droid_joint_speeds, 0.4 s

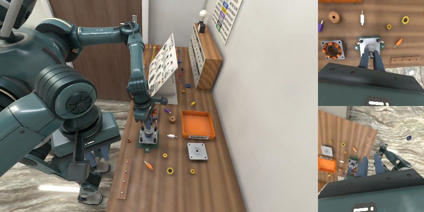R joints 125 67 -97 114 -66 107 111, 365 -298 324, 1 0 -100, -87 -50 -1, 19. L joints 97 9 -104 92 -95 72 69, 469 -40 121, 22 -7 -97, -27 -96 1, 14. Torso joints 429. Base. Camera 488 -463 687, 3 69 -72, 100 3 7

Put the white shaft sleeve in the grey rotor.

[-0.01, 0.00, 0.00, -0.01, -0.01, 0.00, -0.01, 0.82, -0.08, -0.02, -0.06, -0.03, -0.07, -0.06, 0.01, 0.94, 0.001, 0.000, 0.000, 0.000]
